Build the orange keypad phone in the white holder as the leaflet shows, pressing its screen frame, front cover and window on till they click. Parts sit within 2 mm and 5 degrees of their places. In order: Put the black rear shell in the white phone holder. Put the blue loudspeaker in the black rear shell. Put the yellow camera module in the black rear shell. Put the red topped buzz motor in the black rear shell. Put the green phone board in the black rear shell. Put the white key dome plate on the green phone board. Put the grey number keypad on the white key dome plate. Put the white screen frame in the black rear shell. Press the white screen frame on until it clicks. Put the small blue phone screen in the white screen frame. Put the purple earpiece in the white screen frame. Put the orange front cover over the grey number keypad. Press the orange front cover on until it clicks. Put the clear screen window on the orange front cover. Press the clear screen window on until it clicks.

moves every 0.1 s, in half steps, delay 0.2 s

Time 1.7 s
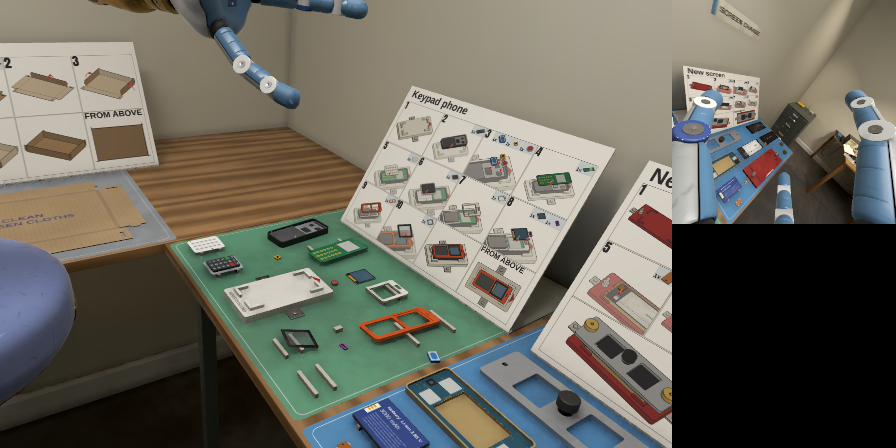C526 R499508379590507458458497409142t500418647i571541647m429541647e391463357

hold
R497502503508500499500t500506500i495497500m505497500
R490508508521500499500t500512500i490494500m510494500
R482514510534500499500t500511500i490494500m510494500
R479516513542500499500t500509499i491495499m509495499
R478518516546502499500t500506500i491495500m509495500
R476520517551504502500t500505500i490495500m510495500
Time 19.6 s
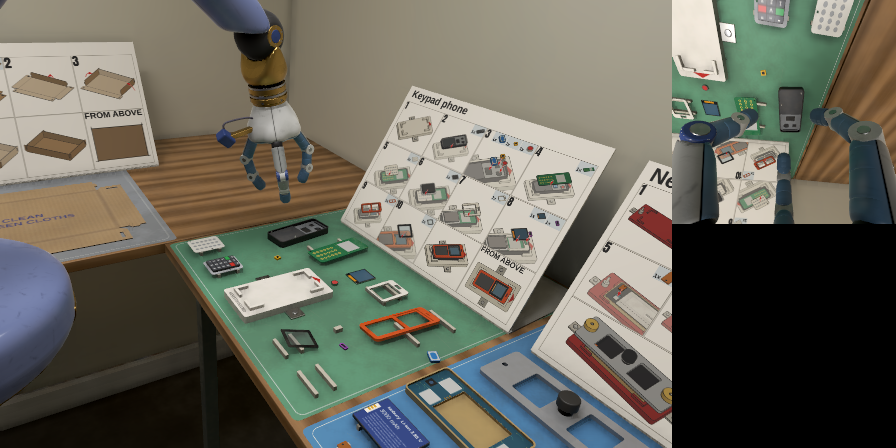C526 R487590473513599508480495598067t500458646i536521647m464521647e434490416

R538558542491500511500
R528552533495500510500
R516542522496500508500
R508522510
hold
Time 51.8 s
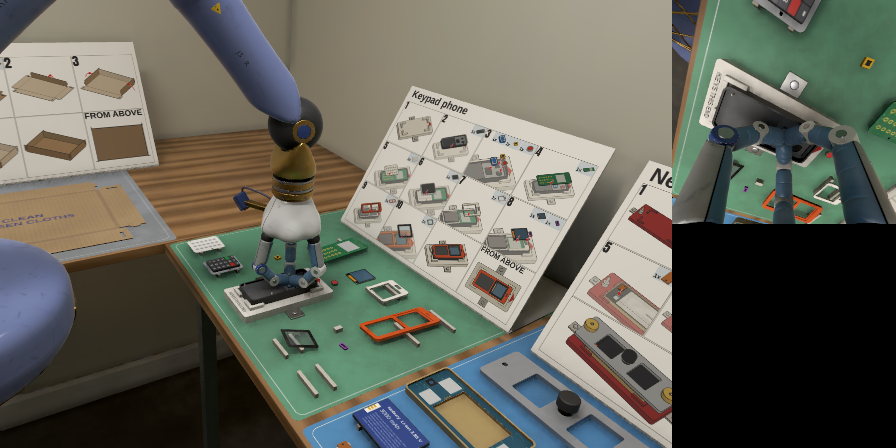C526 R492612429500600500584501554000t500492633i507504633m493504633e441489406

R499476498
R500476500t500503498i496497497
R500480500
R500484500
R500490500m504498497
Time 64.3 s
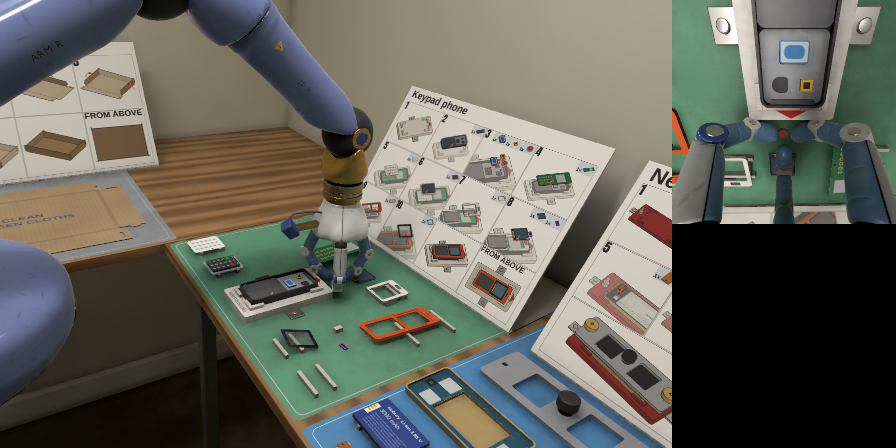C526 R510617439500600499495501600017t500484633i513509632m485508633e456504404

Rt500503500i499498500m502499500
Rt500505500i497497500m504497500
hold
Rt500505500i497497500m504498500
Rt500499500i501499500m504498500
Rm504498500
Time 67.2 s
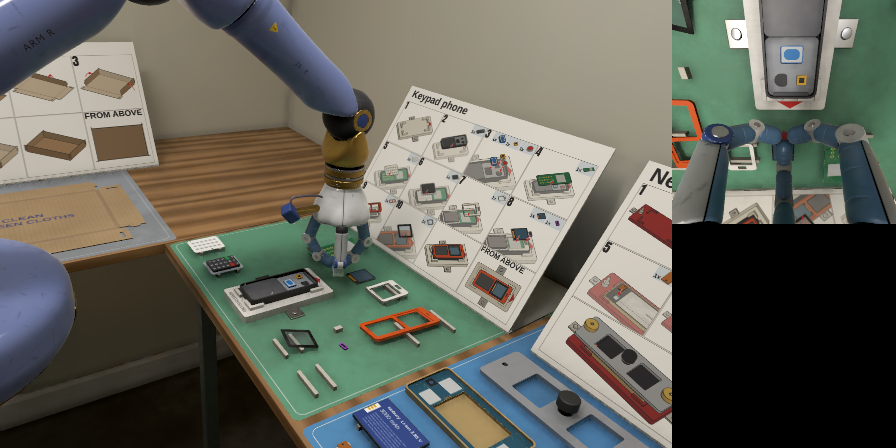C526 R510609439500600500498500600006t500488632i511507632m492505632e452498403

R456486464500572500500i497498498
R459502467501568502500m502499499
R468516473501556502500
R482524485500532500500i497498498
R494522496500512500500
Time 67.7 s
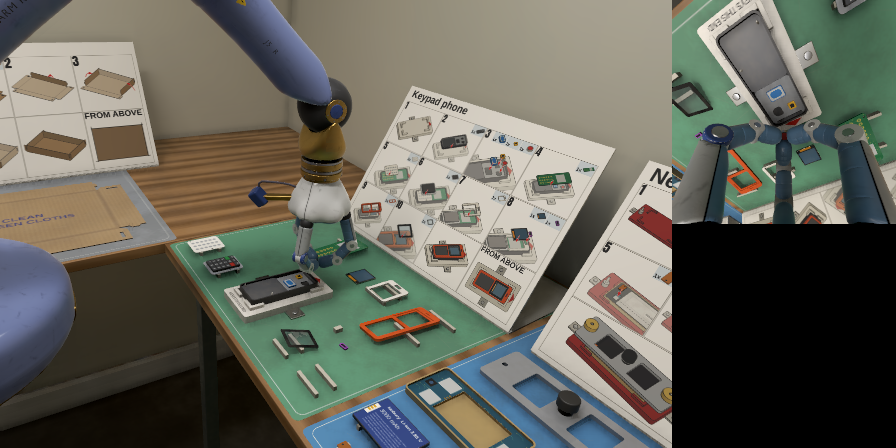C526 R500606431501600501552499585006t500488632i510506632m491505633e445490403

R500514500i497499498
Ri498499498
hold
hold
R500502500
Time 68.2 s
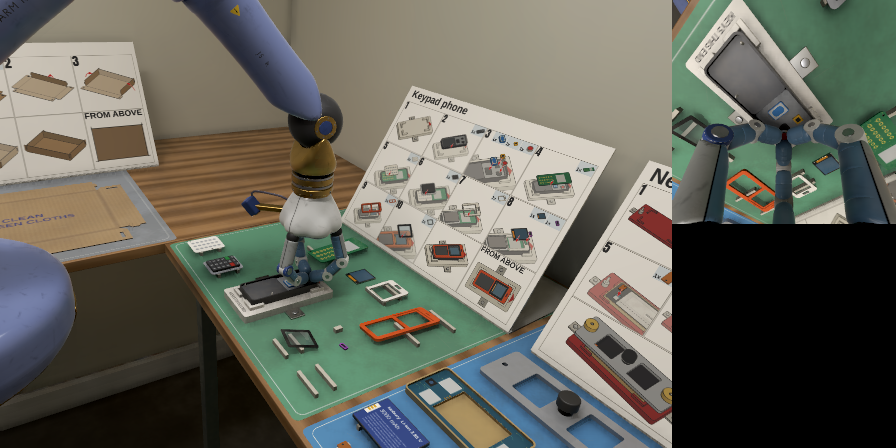C526 R499610430501600500560499580006t500488632i510507632m491505633e445491403

R498506501
R496508501
R498506501
hold
hold
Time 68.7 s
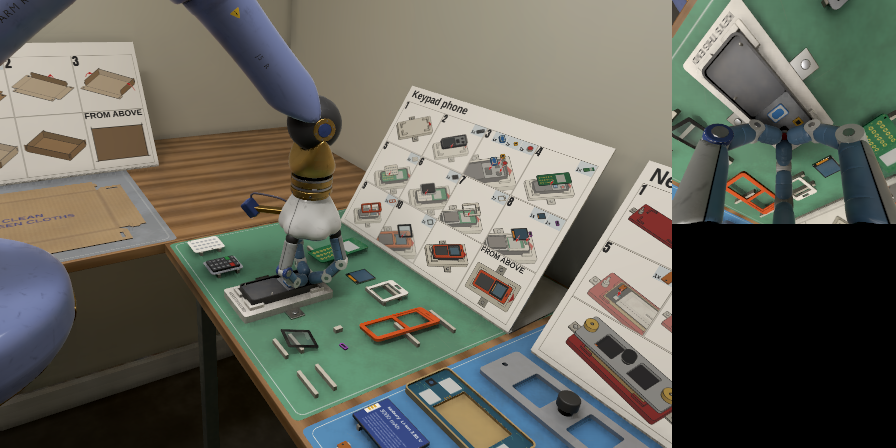C526 R498611430501600500560499580006t500488632i511507632m492505632e446492404

Rt500501499i499500499m501499499
R498500501t500501500i499500500m500500501
Rt500499500i501501500m499501500
Rt500498500i502501500m498501500
R499496498t500496500i503501500m497501500
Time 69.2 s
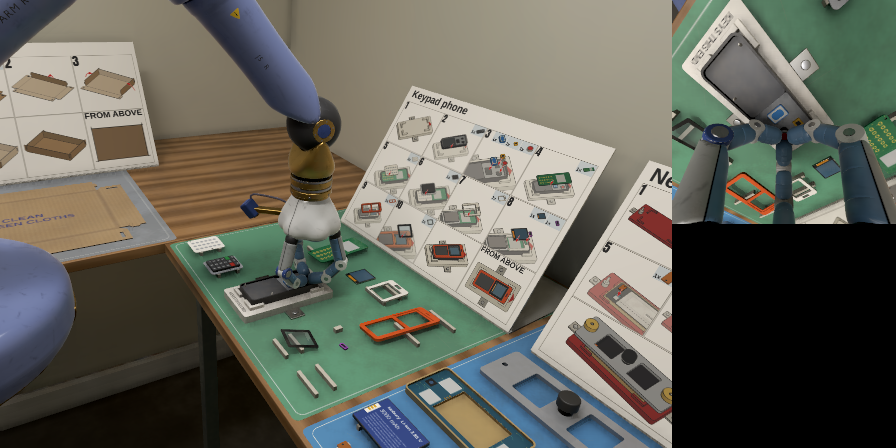C526 R498611430501600500560499580007t500489632i511507632m491505633e446492404

R501490497m496503500
R500484500
R500480500i501500501
R500480500
R500478500m499500500
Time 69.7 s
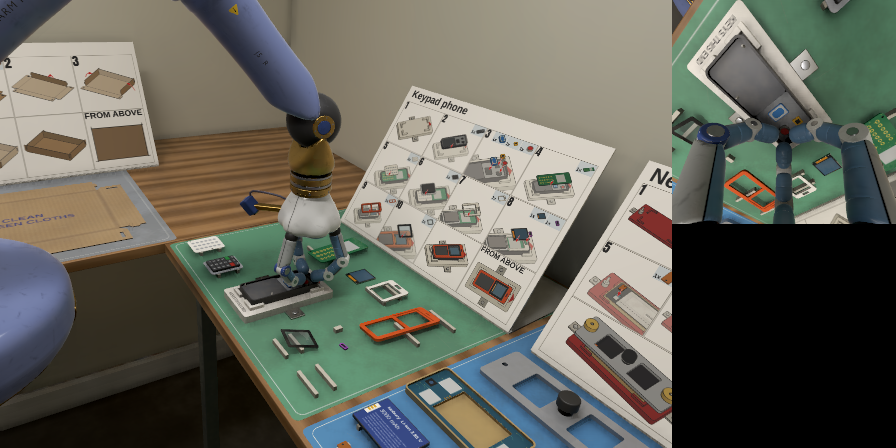C526 R498609430501600500560499580014t500485632i513508632m487508632e444490403

R500476500
R500480500
R500488500
hold
hold
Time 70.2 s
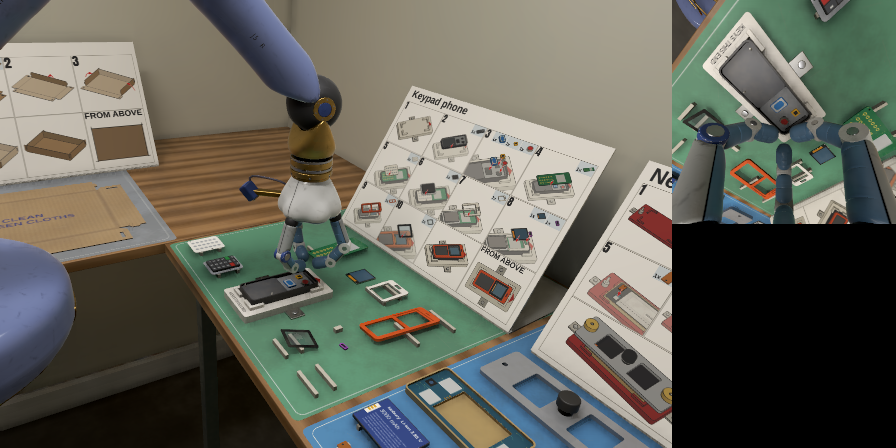C526 R498604430501600500560499580015t500485632i514508633m486508632e442487402

hold
R500504500t500505500i495498500m504498500
R500510500
R500512500i495497500m504498500
R500512500t500504501i495497500m504497500
R498510501t500504501i495497500m504497500
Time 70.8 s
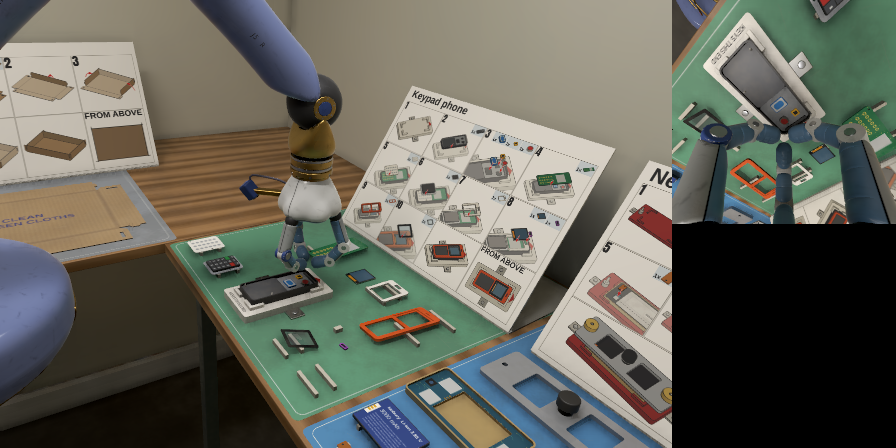C526 R498605430501600500560499580008t500489632i510506633m489506633e443488402

R499510503t500504500i495497500m504497500
R499512503t500505500m505498500
R500512500t500503498i496498497m503498498
R500510500t500504497i495497496m504498497
R500510500498500501500t500504497m505497496
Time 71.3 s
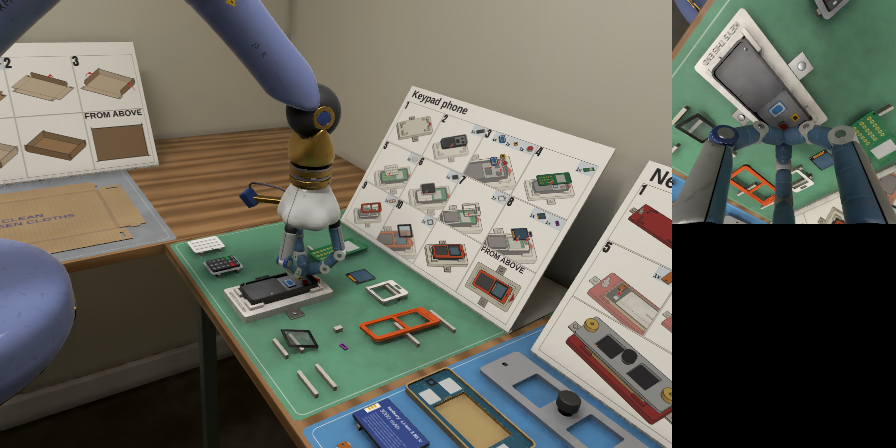C526 R498608431501600500560499580000t500493634i506504635m493504634e444490403

R500512500
R500512500
R500510500
R500508500
R500506500
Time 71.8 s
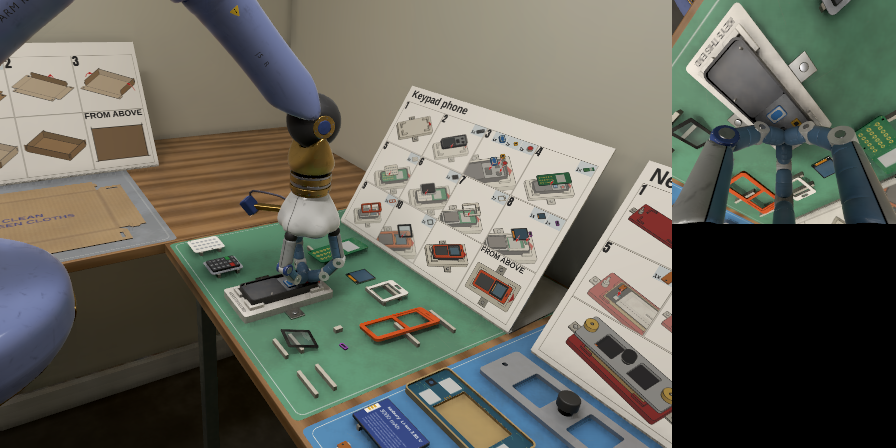C526 R498611431500600499560500580000t500493633i506504634m493504633e445492404

hold
R499504498t500505497i494496496
R501502497m505497497
hold
R503502497
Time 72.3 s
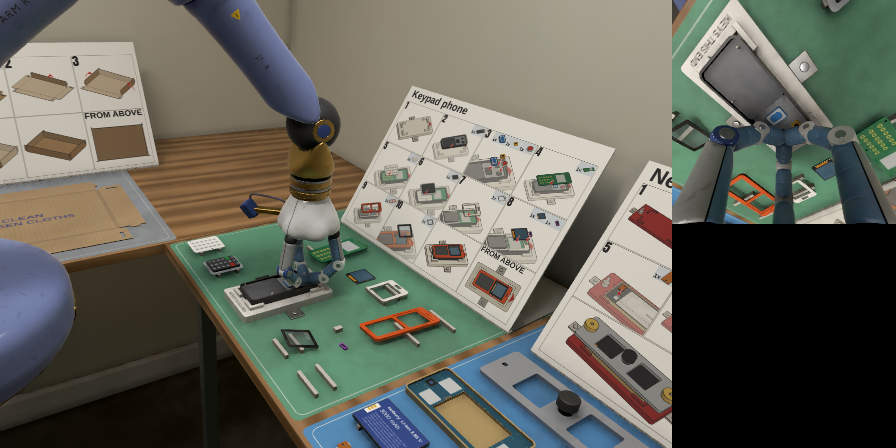C526 R498612431500600500560500580000t500493633i506504634m494504633e446492404

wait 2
R499504498t500504498i495497497m504498498
hold
R499500498t500503498
R500492500
R500484500
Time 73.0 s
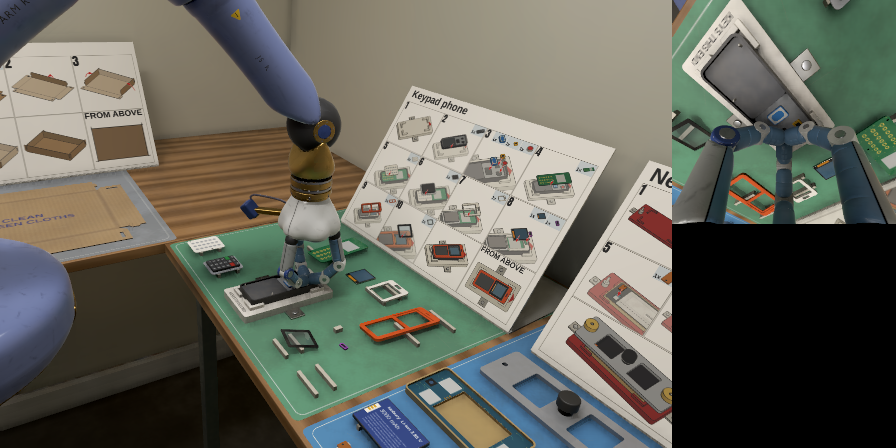C526 R498612430501600500560500580000t500493633i506504634m494504633e446492404

R500478500m503498497
R500476500i496498496
R500478500
R500480500t500503498
R500482500
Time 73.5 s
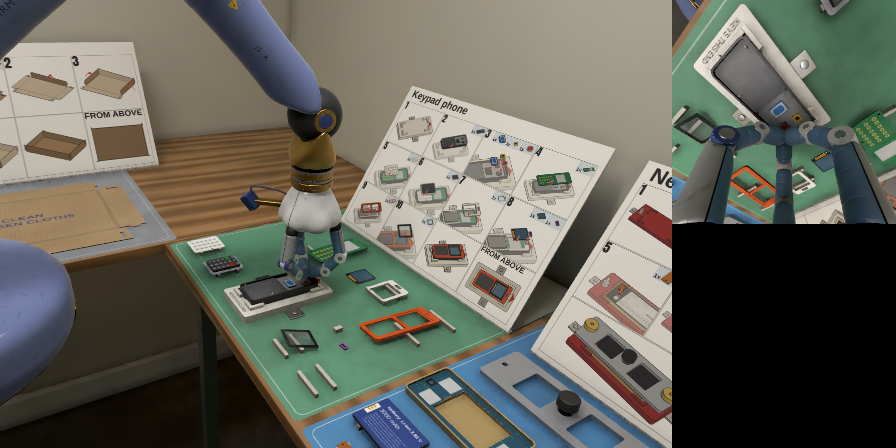C526 R498607430500600500560500580000t500493633i506504634m493504633e444489403

R500490500t500502498
hold
hold
R503498509500518500500i496498497
R505498521500540500500t500495501i503502500m497502501
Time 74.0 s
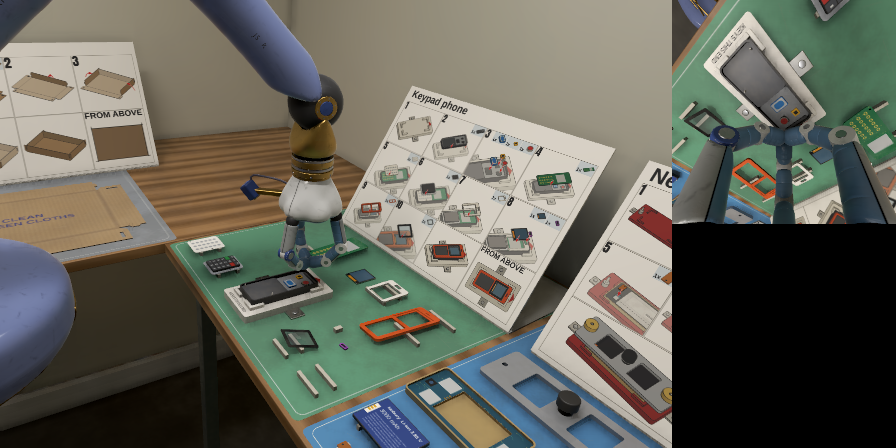C526 R498604430500600500560500580000t500493633i506504633m493504633e443488402

R506498532500558500500t500481503i515509502m485509503
R508498537502570499500t500475503i523514503m477513503e490518539
R510498541502580499500t500477502i521512502m480512502
R511498545500586500500
R514498548500594500500t500495500
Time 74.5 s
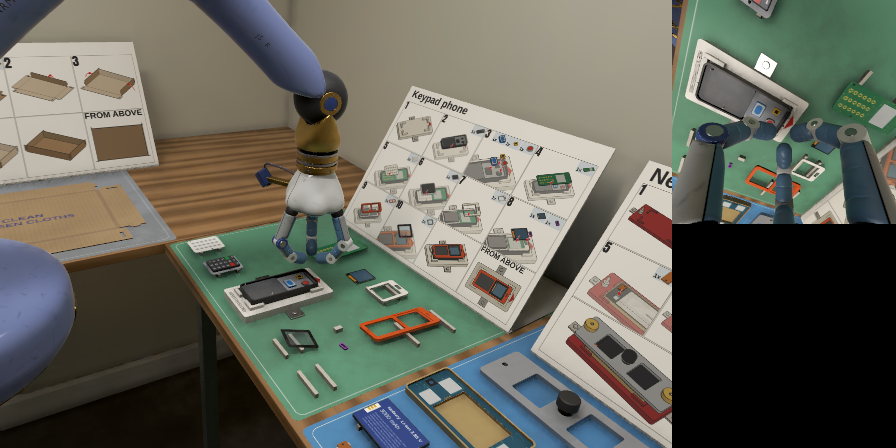C526 R500604438500600500590500543036t500473636i521513636m478513635e441492411

R513498551500598500500m498501500
R514500552501600497500
R513502551501600497500t500501500i500499500
R511504545500596500500
R510508541500592500500
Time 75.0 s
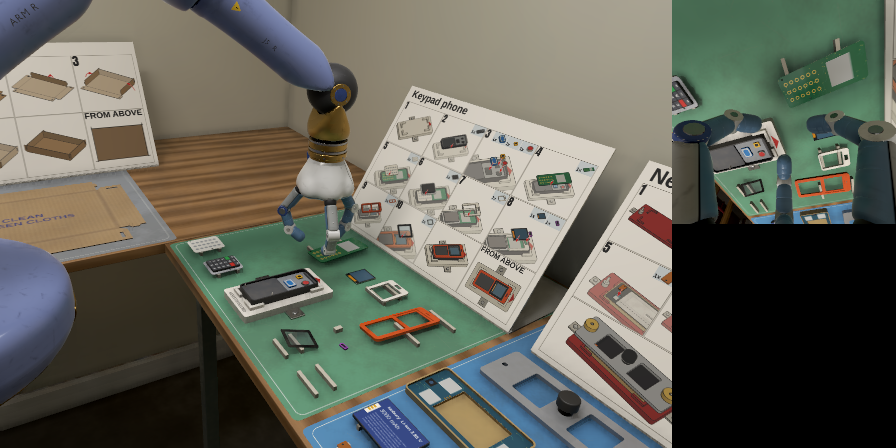C526 R504604451500600500590500457054t500465636i530518636m470518636e439501422

R506516532501582497500
R506520523501574497500
R506520517502564499500
R504518511500548500500
R502510506500528500500
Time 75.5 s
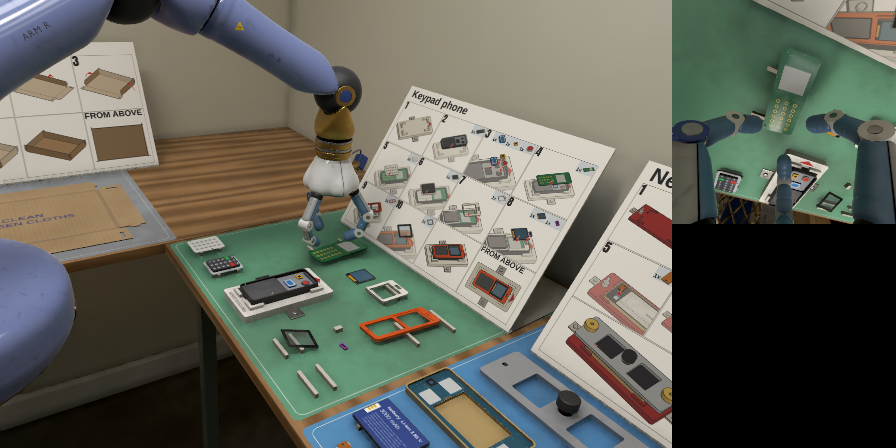C526 R506607460500600500534500406053t500466636i530517636m470518636e439511430

hold
hold
hold
hold
R497512497
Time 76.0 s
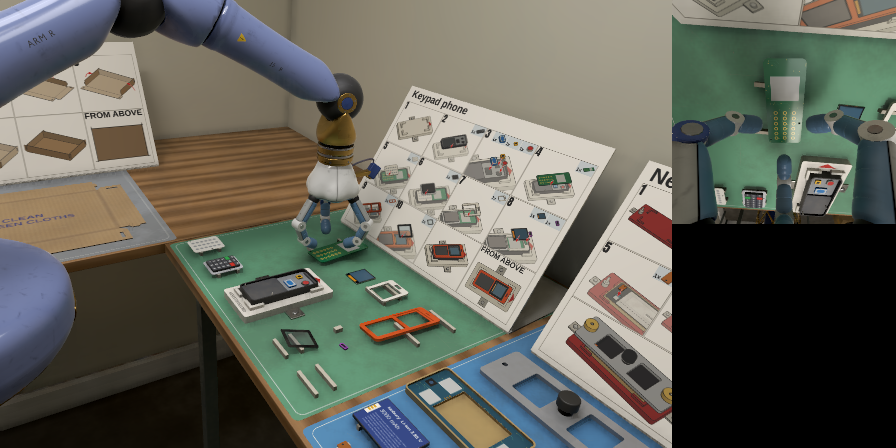C526 R506609461500600500516500401053t500466636i530517636m470518636e439513430

R496524493
R496528495
R499524498t500502498i497499497m503498497
R500516500t500505497i495497497m505497497
R500508500t500504497
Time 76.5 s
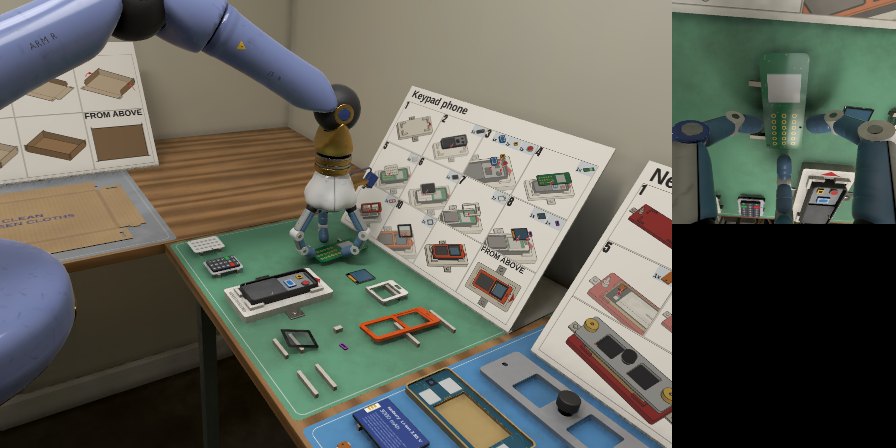C526 R505615460500600500516500401052t500466636i530517635m470517635e439514431

R500504500t500503498
R500504500t500499501i498499499m502499499
Rt500502500i495497497m504498498
hold
Ri496497498
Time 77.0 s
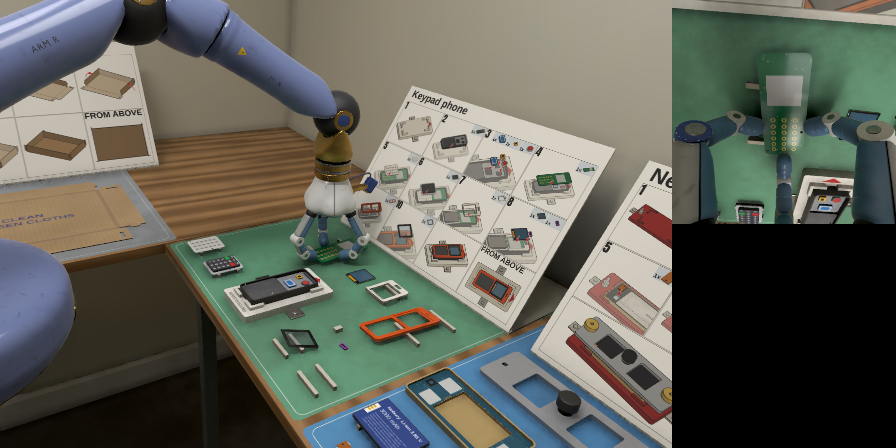C526 R505616460500600500517500401046t500468633i527516633m474515633e440515431

hold
R500498500
R500494500
R500488500
R499482498
R499480498
R500480500
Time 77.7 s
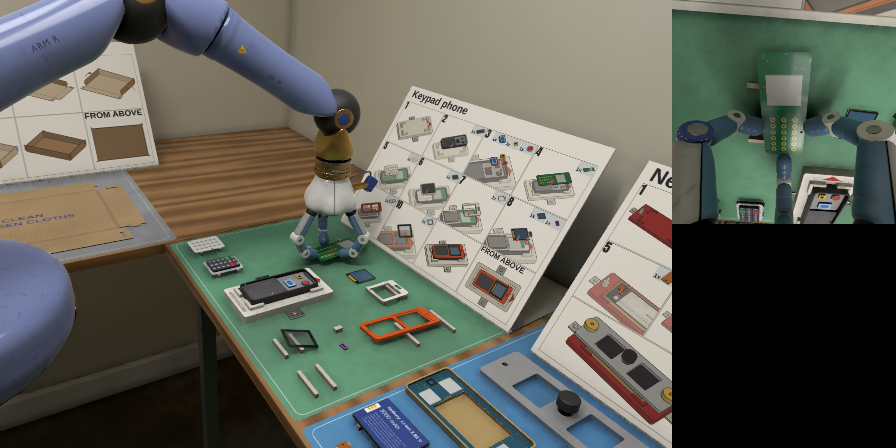C526 R505614460500600500517500401046t500468634i527516633m474515633e439514431

R500478500
R500480500
R500488500
R500496500
hold
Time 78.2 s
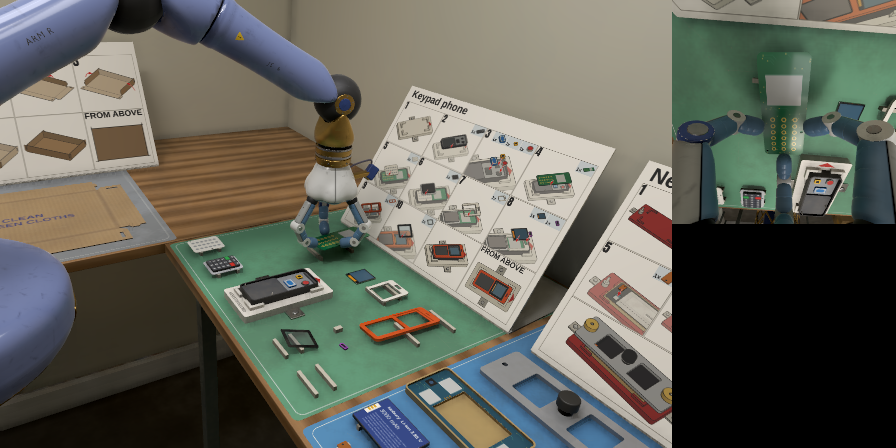C526 R505609460500600500517500401046t500468634i527516633m474515633e438511430

hold
R490484482500502500500
R476470462500504500500e472454493
R461468441502506499500e463438485
R454480427503506501500
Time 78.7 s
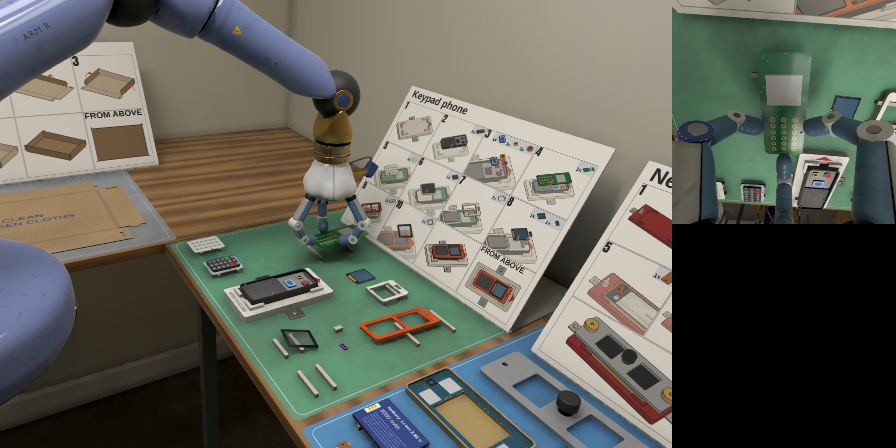C526 R503606456500600500515500401046t500468634i527516633m474515633e435506429

R448488416501506502500
R447494412501506502500
R445500413501508502500m503497498
R446506417499508503500
R456516433499506503500
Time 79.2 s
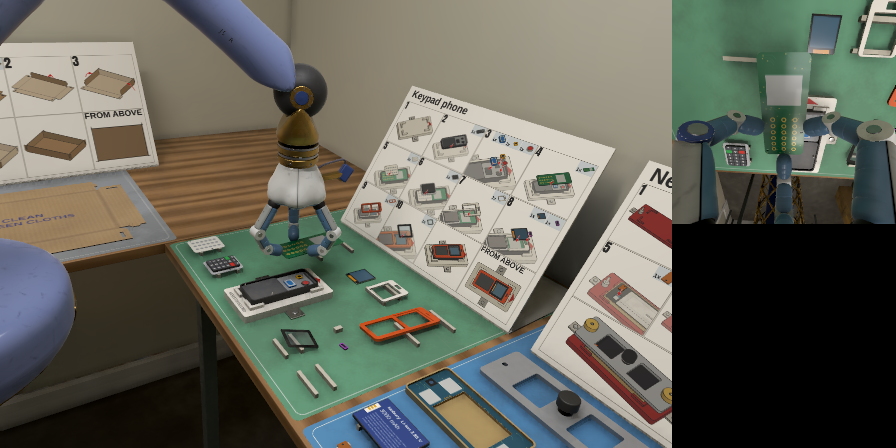C526 R490603435500600503509503400046t500468634i527516633m474515633e427489420

R468526450
R484530472499502503500
R494528489
R499518498
hold
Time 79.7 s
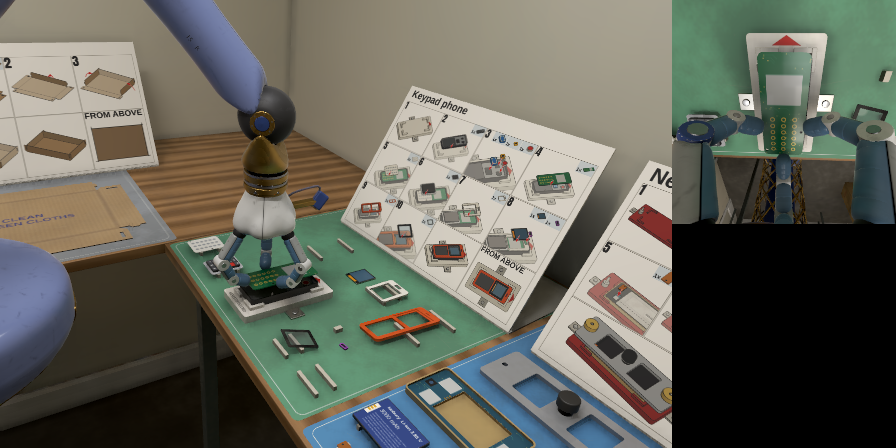C526 R482609423499600503506503400046t500468634i527515633m473515632e428487417

hold
hold
R500502500
R500504500499500498500
R502506499
R501506497
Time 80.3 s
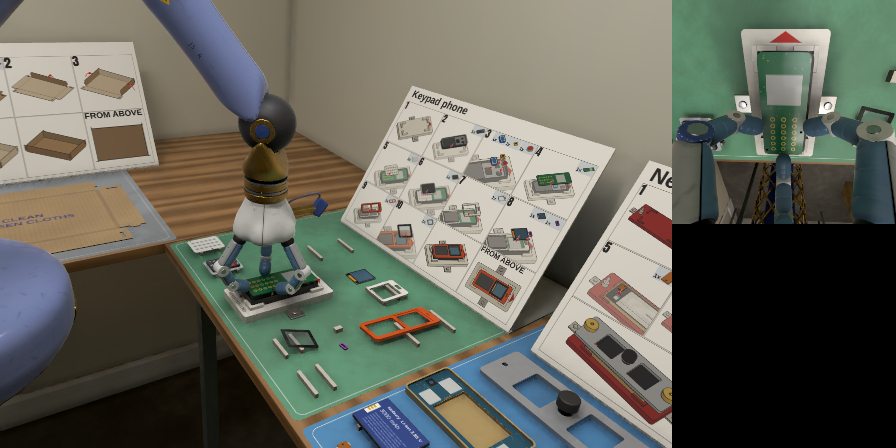C526 R482610423499600502506502400046t500468634i527515633m473515632e428487417

hold
Ri497497499m503499500
R500502500498498501500
hold
R500502500500500500500
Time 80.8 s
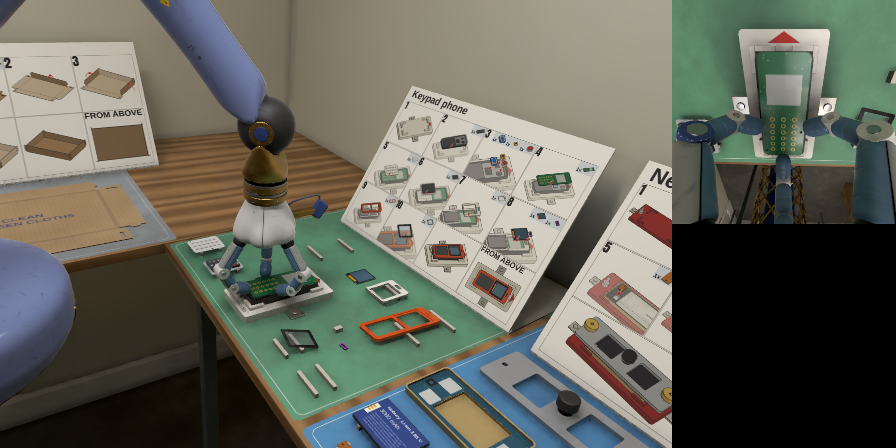C526 R483611423499600502506502400046t500468634i527515633m473514632e429488417

Ri498498499m502499500
Rt500501500i499499500m501500500
Rt500499501i501500500m499500500
R500500500t500498502i501501500m499501500
Ri502501501m498501501
Rt500497504i503502503m497502503
